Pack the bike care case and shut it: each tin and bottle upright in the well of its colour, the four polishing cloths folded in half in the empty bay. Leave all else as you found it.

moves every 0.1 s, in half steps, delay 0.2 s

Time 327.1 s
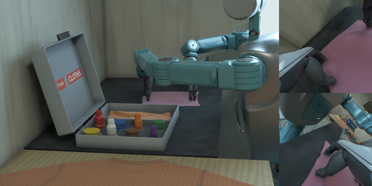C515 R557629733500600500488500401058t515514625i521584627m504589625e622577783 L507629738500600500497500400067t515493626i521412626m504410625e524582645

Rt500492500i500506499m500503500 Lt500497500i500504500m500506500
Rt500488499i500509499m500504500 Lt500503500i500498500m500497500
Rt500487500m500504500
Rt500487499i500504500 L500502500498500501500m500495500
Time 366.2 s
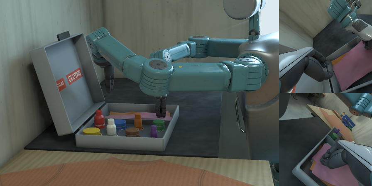C515 R519626658500600500483500401000t513546623i522547625m503548626e565576738 L470598652500600500497500400024t515473624i521434626m504433625e511572579

R500500511
hold
hold
hold
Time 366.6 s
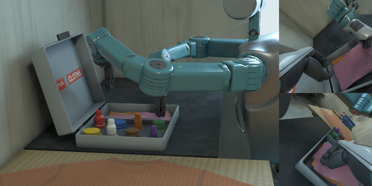C515 R519626660500600500483500401000t513546623i522547625m503548626e565576739 L470598652500600500497500400024t515473624i521434626m504433625e511572579

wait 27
R500494500
R499486498e500486500
R500482489e498484494
R500482478e494486485
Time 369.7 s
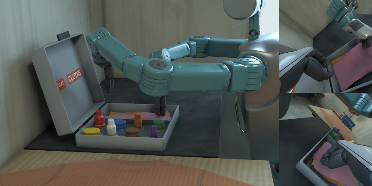C515 R519625660500600500483500401000t513546623i522547625m503548626e565575739 L470598652500600500497500400024t515473624i521434626m504433625e511572579

R501484465e493488477
R502490456t503503500i499497499m501500499e489492468
R501500459t502500500i500501500m501502499e490498470
R500510468t502497501i500502501m501502500e490504474
